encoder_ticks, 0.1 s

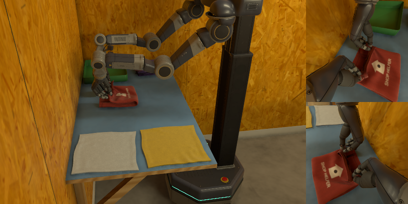R joints -8 59 -5 36 26 -89 -23, 591 -38 873, -48 0 -88, 67 64 -37, 0, tips 13 44 124, 23 53 126, 2 55 125, -12 47 121, -28 50 109. L joints -6 58 7 39 17 -93 -30, 589 85 873, -48 0 -88, -67 65 36, 0, tips 15 -40 125, 20 -54 126, 5 -53 126, -13 -47 122, -28 -49 109. Torso joints 600. Base. Camera 552 1389 1564, -13 -86 -50, -99 15 -1
1959,2721,1994,2454,2345,1038,1787,0,13,44,124,23,53,126,2,55,125,-12,47,121,-28,50,109,1974,2702,2123,2488,2245,988,1706,0,15,-40,125,20,-54,126,5,-53,126,-13,-47,122,-28,-49,109,600,0,0,2048

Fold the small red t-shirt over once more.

1957,2753,1997,2361,2348,1084,1761,0,19,76,107,19,34,117,4,46,121,-12,48,122,-28,49,109,1980,2733,2121,2401,2243,1035,1691,0,19,-75,107,19,-34,117,5,-43,121,-13,-48,122,-28,-50,109,600,0,0,2048
